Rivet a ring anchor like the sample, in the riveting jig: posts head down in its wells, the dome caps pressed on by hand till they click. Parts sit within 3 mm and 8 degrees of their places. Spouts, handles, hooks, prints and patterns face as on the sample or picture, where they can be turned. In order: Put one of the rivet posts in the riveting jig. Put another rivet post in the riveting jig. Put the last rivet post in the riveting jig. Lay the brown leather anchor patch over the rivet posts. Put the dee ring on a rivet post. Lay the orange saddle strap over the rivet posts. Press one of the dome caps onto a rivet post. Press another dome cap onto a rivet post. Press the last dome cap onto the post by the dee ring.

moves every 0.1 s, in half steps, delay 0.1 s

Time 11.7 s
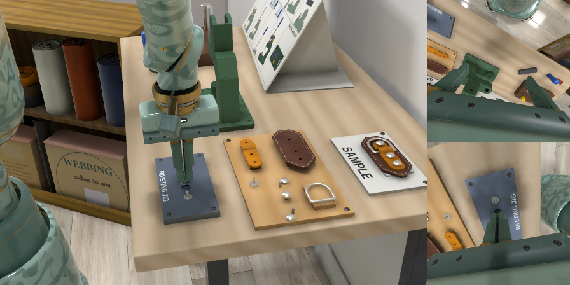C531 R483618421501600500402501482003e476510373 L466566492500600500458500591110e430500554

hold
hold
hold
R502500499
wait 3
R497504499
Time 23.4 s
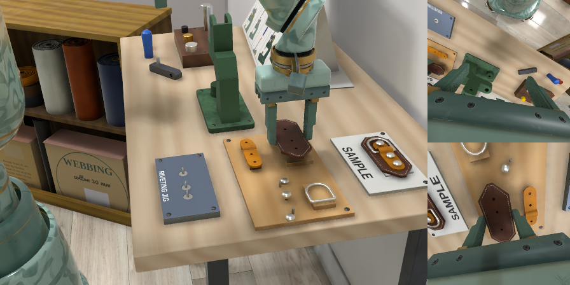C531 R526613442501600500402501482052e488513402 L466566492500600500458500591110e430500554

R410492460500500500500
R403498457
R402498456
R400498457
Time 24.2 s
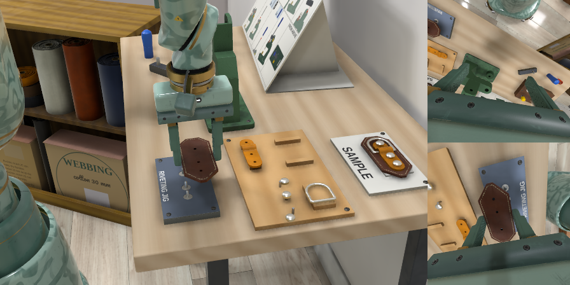C531 R487613425501600500402501483052e479499384 L466566492500600500458500591110e430500554

R483520492500500500500
R493512497
hold
hold
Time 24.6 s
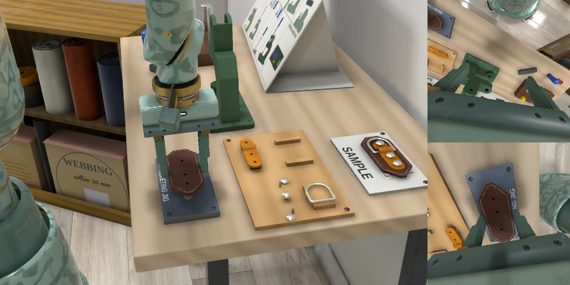C531 R483616423501600500402501483052e479502382 L466566492500600500458500591110e430500554

R500498500
hold
R500506500
R500512500
R500514500
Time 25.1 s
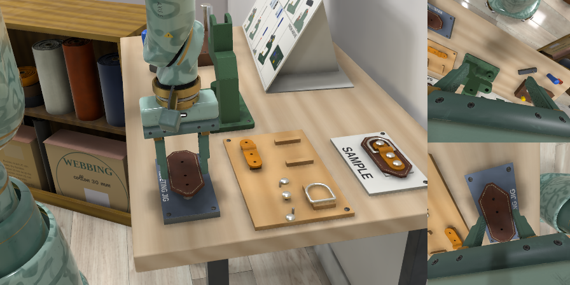C531 R483617423501600500402501483052e479502382 L466566492500600500458500591110e430500554

R500512500
R498512501
R498512501
R500508500
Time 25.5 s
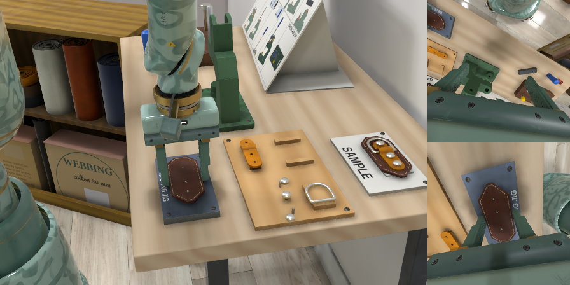C531 R483620423501600500402501482052e481505383 L466566492500600500458500591110e430500554

hold
hold
R497498499500502500510
R497498499500502500507
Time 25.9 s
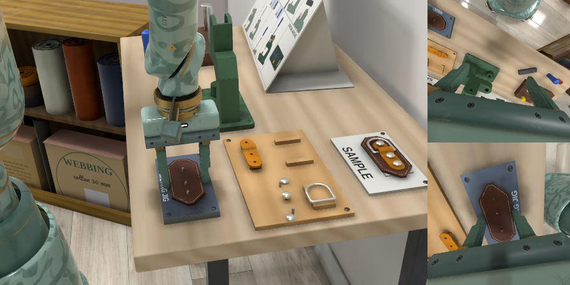C531 R483621423501600500402501483052e481506383 L466566492500600500458500591110e430500554

R500500500
hold
hold
hold
R500482500
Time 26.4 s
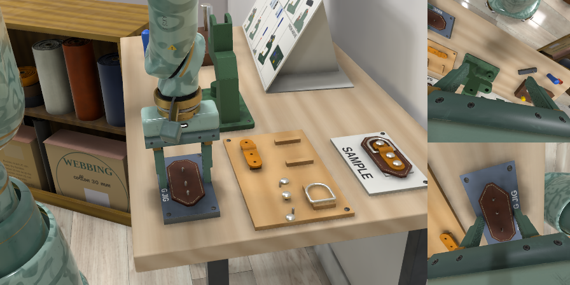C531 R483621423501600500401501483059e481506383 L466566492500600500458500591110e430500554

R503464498500498500492
R520458494e483468490
R545462488e483472485
R572478482e490490490
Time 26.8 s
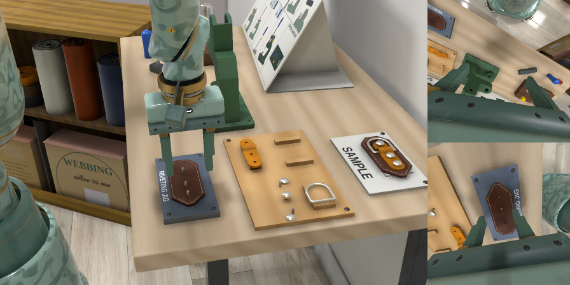C531 R487614422501600500402501483051e478500382 L466566492500600500458500591110e430500554

R593494477e500510493
R602500476e507524495
R603498473497500499500e508532494
R601498474e512532504
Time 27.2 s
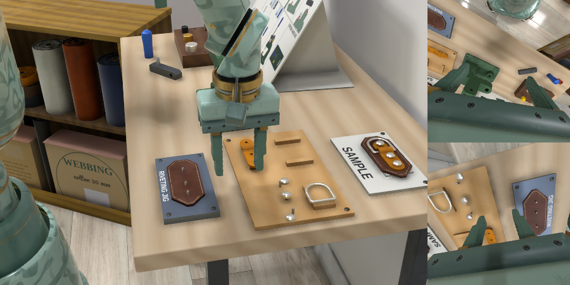C531 R507612417500600500402500483051e478502380 L466566492500600500458500591110e430500554

R601500474
R600504475
R591508477
R557510485
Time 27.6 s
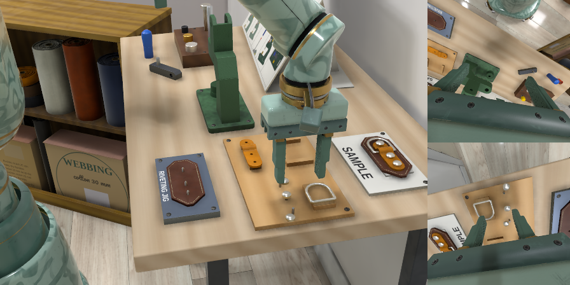C531 R530612411500600500402500483051e481510382 L466566492500600500458500591110e430500554

R524510493
R506506498
hold
R500500500
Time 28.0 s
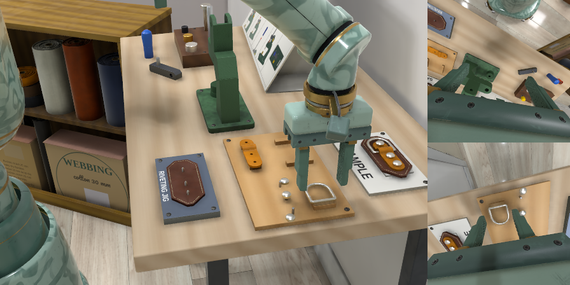C531 R535614410501600499402501482051e483515385 L466566492500600500458500591110e430500554

hold
hold
R498508501
R498520501502500499500
R497522499
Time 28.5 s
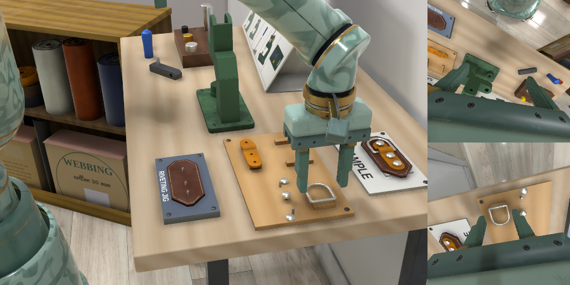C531 R535616410501600499402501482051e484515385 L466566492500600500458500591110e430500554

R497518499
R498510501
R500504500
hold
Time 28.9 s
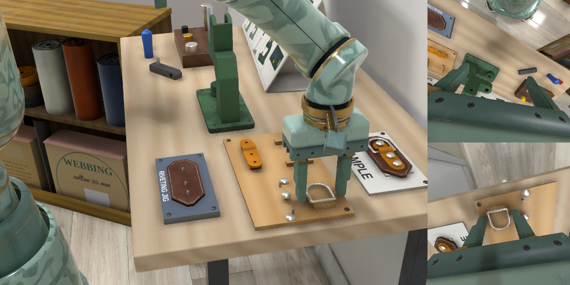C531 R535619410501600500402501482051e484518386 L466566492500600500458500591110e430500554

R500498500500500500487
hold
hold
hold
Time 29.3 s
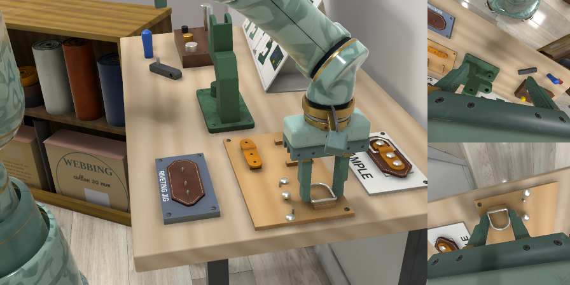C531 R535619410501600500402501482041e484518386 L466566492500600500458500591110e430500554

hold
R497498499500500500496
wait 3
R500484500
R497468502
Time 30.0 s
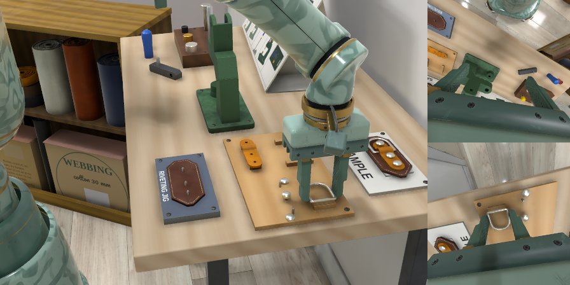C531 R535619410501600500402501482040e484518386 L466566492500600500458500591110e430500554

R478464507
R457466512
R433478522
R414492530
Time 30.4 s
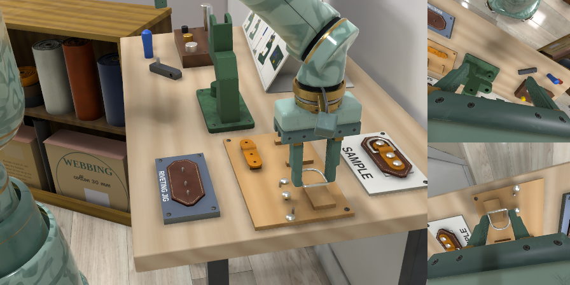C531 R531612412502600500402502483040e482511382 L466566492500600500458500591110e430500554

R406498533
R405498531
R405498531
R403498532e499466523
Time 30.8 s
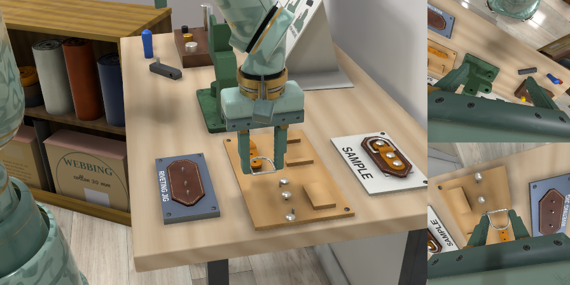C531 R511611418502600500402502483040e479503381 L466566492499600500458500591110e430500554

R403500532e501478519
R407500530501500502500e501498504
R423508526e506508505
R445516518
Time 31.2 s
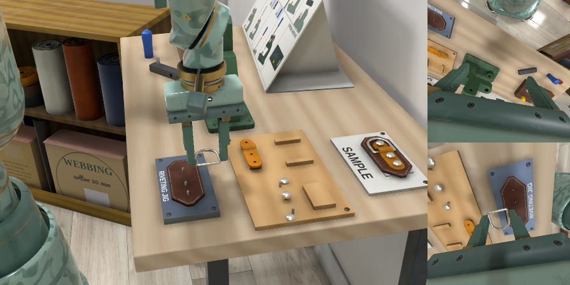C531 R490612425501600500402501482040e479499384 L466566492499600500458500591110e430500554

R470520509
R486518505
R496510501
hold
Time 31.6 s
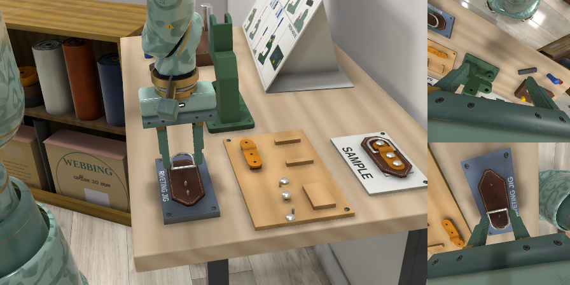C531 R482616428501600500402501483040e481502386 L466567492500600500458500591110e430500554

hold
hold
R500508500
R500516500
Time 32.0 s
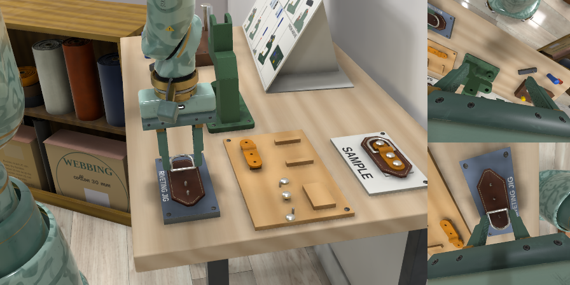C531 R482616428501600500402501483040e481502386 L466566492500600500458500591110e430500554

R501516502
R501512502
hold
R497500499
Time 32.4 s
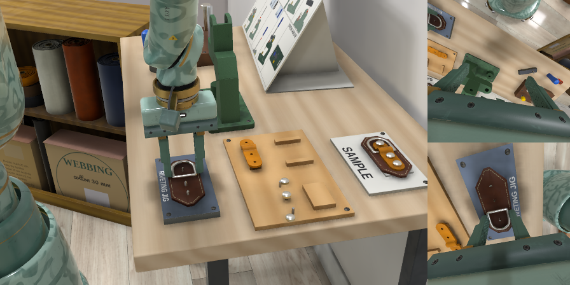C531 R483620428501600500402501483040e483505388 L466566492500600500458500591110e430500554

hold
hold
R500500500500502500510
R500500500500502500508
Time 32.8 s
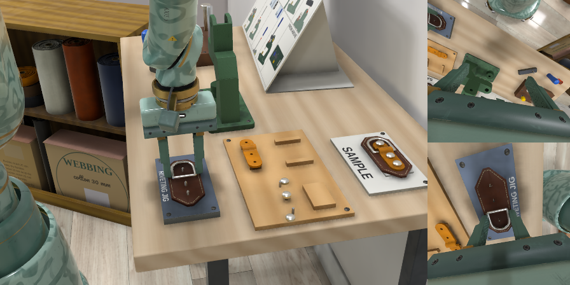C531 R482620428501600500402501483040e483505387 L466566492500600500458500591110e430500554

R498498501500500500500
hold
hold
hold
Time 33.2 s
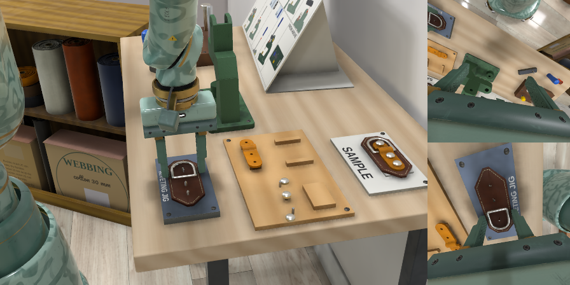C531 R482620428501600500401501483048e483505388 L466566492500600500458500591110e430500554

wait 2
R499482498
R504466499500500500486
R526464509e491476497
R551472521e497494499
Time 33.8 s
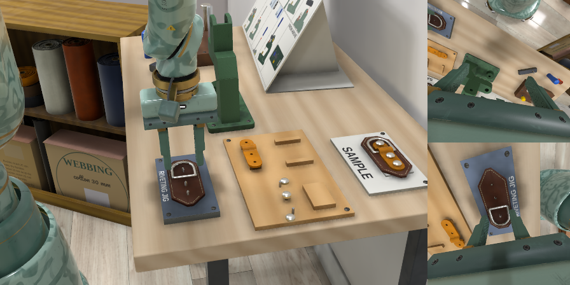C531 R484615428501600500401501483035e481502387 L466566492500600500458500591110e430500554

R574484530e507508514
R590496535e516512530
R591504537497500499500e522524539
R583508533e520528537
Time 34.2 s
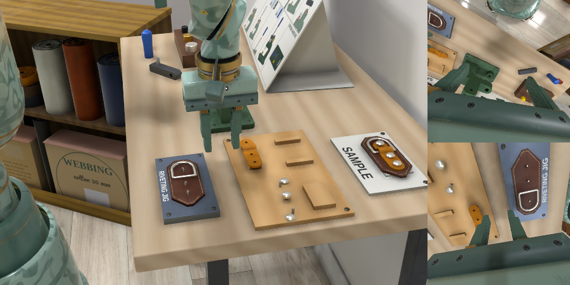C531 R501612435501600500401500483034e483502390 L466566492500600500458500591110e430500554

R555510520e513524525
R524510510e506512513
R507506503e502502506
hold
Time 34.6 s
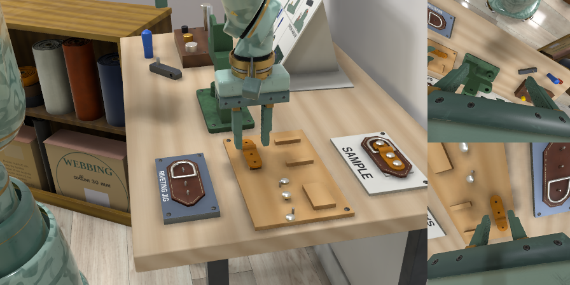C531 R511614440500600499401500483034e486507396 L466566492500600500458500591110e430500554

hold
hold
R498508501
R497518499502500499500
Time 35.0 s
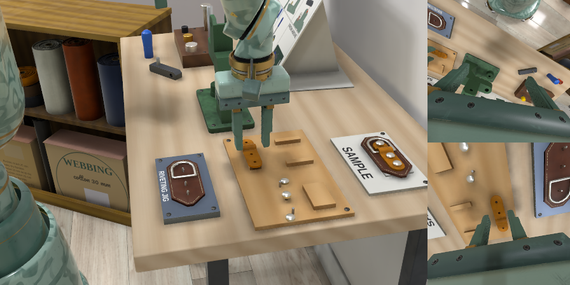C531 R511615440501600499401501483034e486508396 L466567492500600500458500591110e430500554

R497522499
R499518498
R500510500
hold
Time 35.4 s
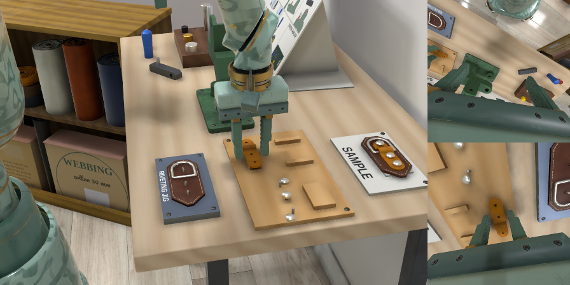C531 R511619440501600500401501483034e487510397 L466566492500600500458500591110e430500554

hold
R500498500500498500487
hold
hold
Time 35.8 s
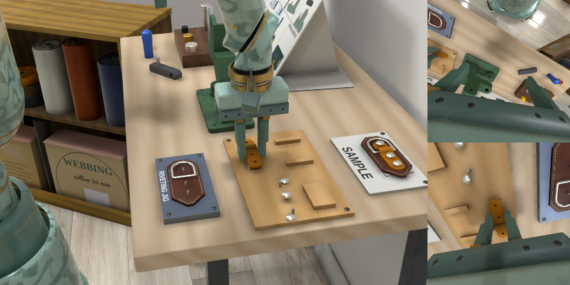C531 R511619440501600500402501482024e487511398 L466566492500600500458500591110e430500554

hold
R497500499500502500496
hold
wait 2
R500484500
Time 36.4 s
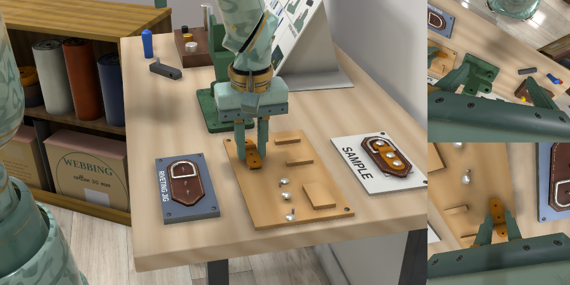C531 R511620440501600500401501483024e487511398 L466566492500600500458500591110e430500554

R496468498
R483462490
R467464477
R446478460
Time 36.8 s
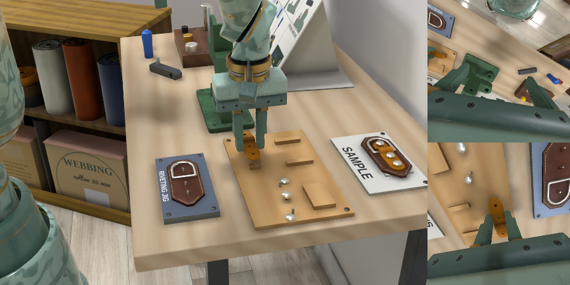C531 R509614439501600500401501483024e485506395 L466566492500600500458500591110e430500554

R428492448
R422498442
R422502442
R435508455
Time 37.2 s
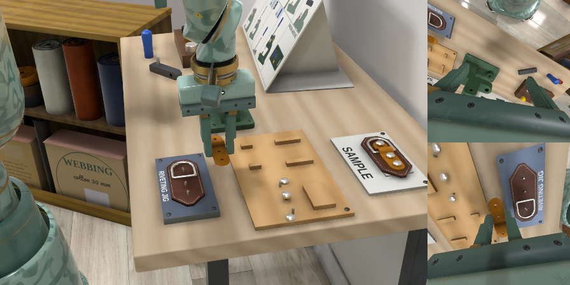C531 R495611428502600500401502483024e480501383 L466566492500600500458500591110e430500554

R454516468
R473520482
R488518493
R496510498
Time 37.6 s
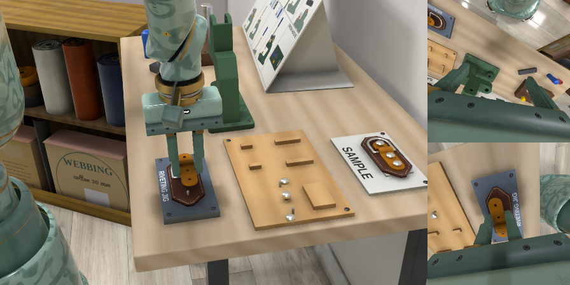C531 R484615420501600499401501483024e477503376 L466566492500600500458500591110e430500554

hold
hold
R500504500
R498510501
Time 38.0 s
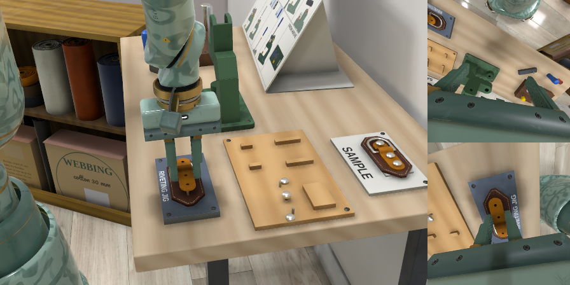C531 R484616420501600499401501483024e477504377 L466566492500600500458500591110e430500554

R497510499
R499508498
R500508500
R498510501
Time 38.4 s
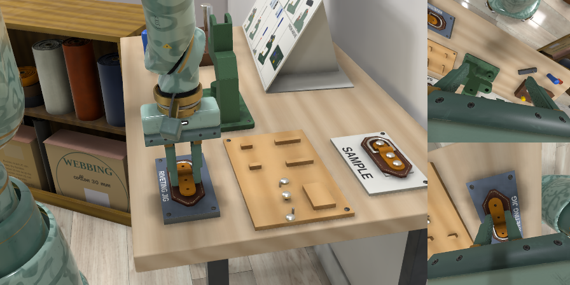C531 R484619420501600499401501483024e478506377 L466566492500600500458500591110e430500554

hold
hold
hold
hold
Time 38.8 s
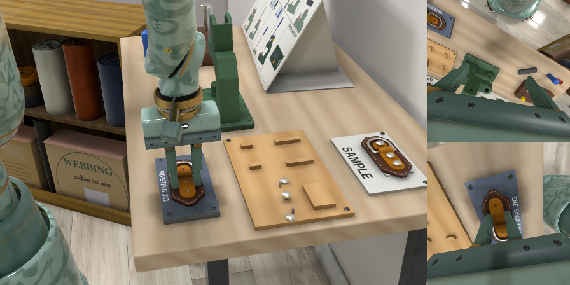C531 R484620420501600499401501483024e478507378 L466566492500600500458500591110e430500554

hold
R500500500500500500510
R500500500500500500507
hold
hold
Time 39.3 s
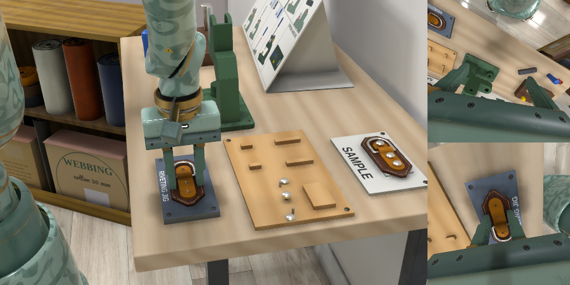C531 R484620420501600499401501483031e478507378 L466566492500600500458500591110e430500554

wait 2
R499484498e491492487
R503468498500500500492
R523464494
R546468490
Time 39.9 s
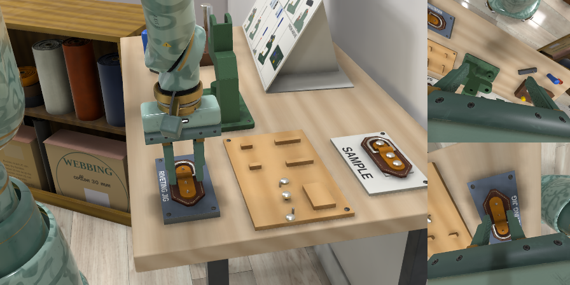C531 R484616420501600499401501483027e477505376 L466567492500600500458500591110e430500554

R571482483
R589494478e503510501
R598500477e506520498
R598500477e512524507
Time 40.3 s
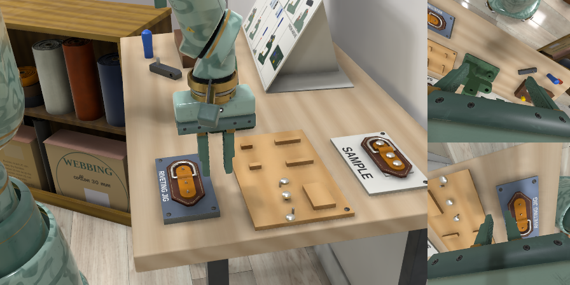C531 R499612416501600499401501483023e475503375 L466566492500600500458500591110e430500554

R593502477e515526511
R584506481e520530518
R553510488e516522516
R523512494e507516510
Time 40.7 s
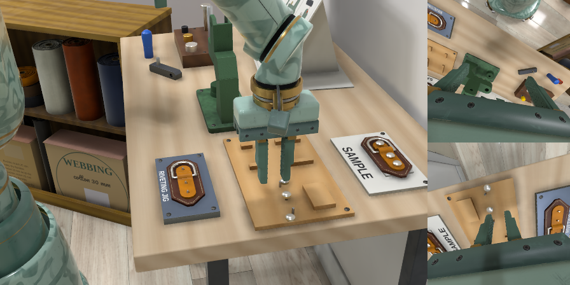C531 R519613412500600500401500483023e479509377 L466566492500600500458500591110e430500554

R506506498499500498500
hold
hold
hold
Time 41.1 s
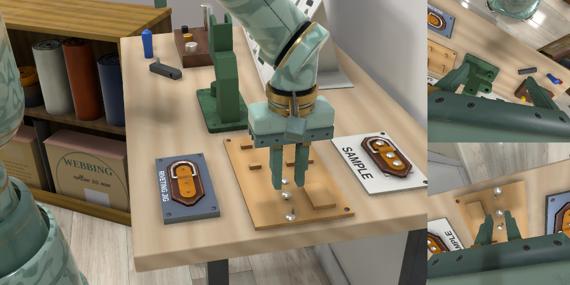C531 R523614411501600499401501483023e480510379 L466566492500600500458500591110e430500554

R498508501
R497518502
R498522501
R500518500
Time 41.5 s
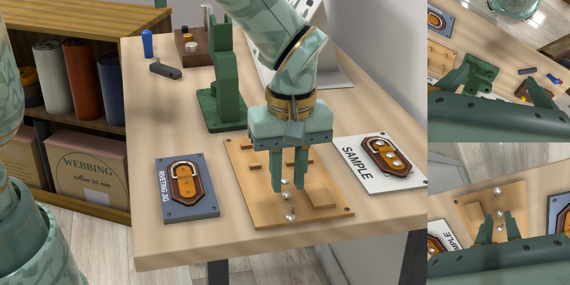C531 R522616411501600499401501483023e480512380 L466566492500600500458500591110e430500554

R499510498
hold
hold
R498498501503500501477
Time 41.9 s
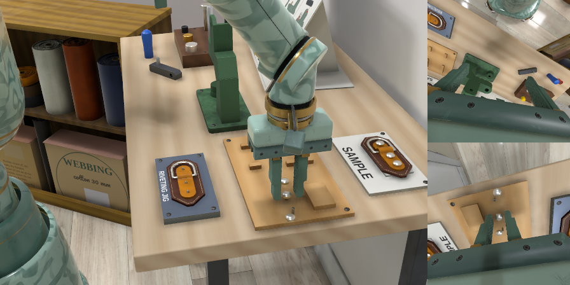C531 R522619411501600499401501483023e481513380 L466566492500600500458500591110e430500554

hold
R500500500
hold
hold
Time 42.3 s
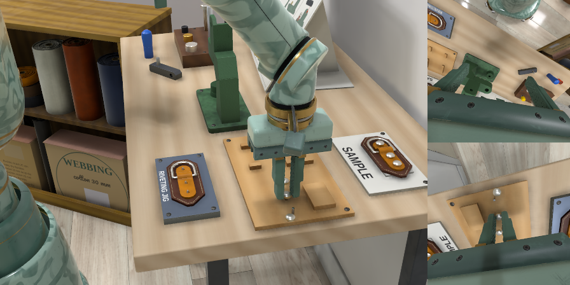C531 R522619411501600500401501483013e481513380 L466566492500600500458500591110e430500554

hold
R500484500
R496470501
R479464502
R458466502
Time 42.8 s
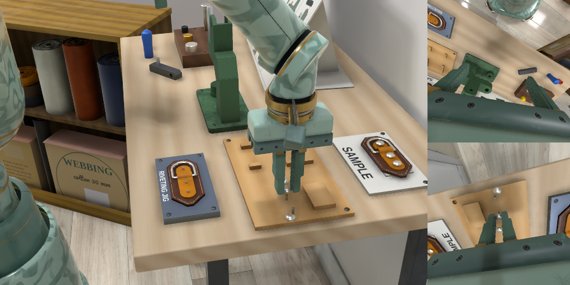C531 R522616411501600501401501483013e480511379 L466566492500600500458500591110e430500554

R433476505
R412490507
R402496506498498501500
R401496507
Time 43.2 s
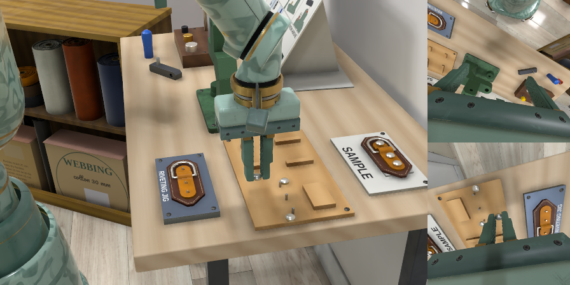C531 R508611412501600500401501483013e475505373 L466566492499600500458500591110e430500554

R405500507500500500500
R414502506
R445504504
R475506503
